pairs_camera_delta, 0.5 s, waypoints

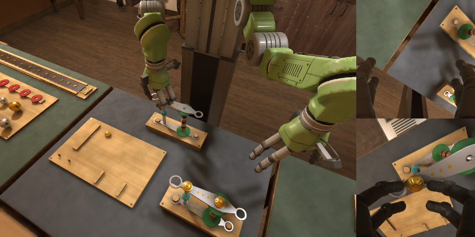R -69 -63 708, -1 63 77, 63 61 -49, 32, tips 19 -24 131, 18 24 131, -18 24 131, -18 -24 131. L 273 103 514, -1 64 77, -99 12 -11, 126, tips 18 74 147, 18 -74 147, -18 -74 147, -18 74 147. Base. Camera 1540, 1 -64 -77

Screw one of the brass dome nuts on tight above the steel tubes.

R: position x=+18 y=+4 z=-3 rotation rx=+0.7 ry=-40.8 rz=-49.6 grip=+1 thumb thumb_x=+0 thumb_y=-1 thumb_z=+0 index index_x=+0 index_y=+0 index_z=+0 middle middle_x=+0 middle_y=+0 middle_z=+0 ring ring_x=+0 ring_y=+0 ring_z=+0 | L: position x=+0 y=+0 z=+0 | base forward=+0 left=+0 turn_left=+0.0
